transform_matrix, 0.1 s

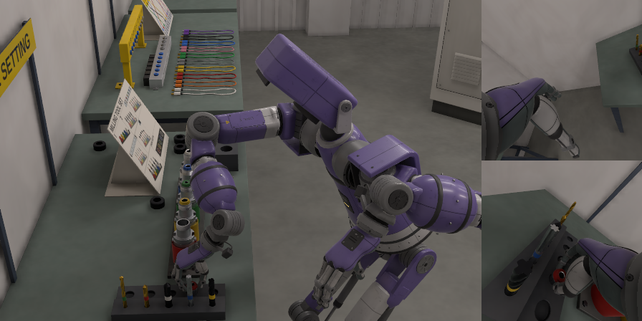R 517 -9 41, -1 0 -100, 93 -38 -1, 26, tips 15 26 124, 24 66 126, 6 67 125, -10 40 60. L 335 429 322, 0 0 -100, -99 -17 0, 96, tips 15 12 123, 21 -106 124, 4 -106 125, -13 -107 122. Base. Camera 923 1281 1217, -34 -79 -50, -91 40 -1
right matrix: 0.377 0.926 -0.005 0.517 0.926 -0.377 0.002 -0.009 0.000 -0.006 -1.000 0.041; gripper: 0.026; thumb: 0.015 0.026 0.124; index: 0.024 0.066 0.126; middle: 0.006 0.067 0.125; ring: -0.010 0.040 0.060
left matrix: 0.169 -0.986 0.004 0.335 -0.986 -0.169 -0.001 0.429 0.001 -0.004 -1.000 0.322; gripper: 0.096; thumb: 0.015 0.012 0.123; index: 0.021 -0.106 0.124; middle: 0.004 -0.106 0.125; ring: -0.013 -0.107 0.122
base: 0.000 0.000 0.000

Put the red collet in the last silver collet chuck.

right matrix: 0.377 0.926 -0.006 0.517 0.926 -0.377 0.002 -0.009 0.000 -0.006 -1.000 0.058; gripper: 0.011; thumb: 0.016 0.036 0.122; index: 0.023 0.061 0.124; middle: 0.006 0.064 0.124; ring: -0.010 0.041 0.057
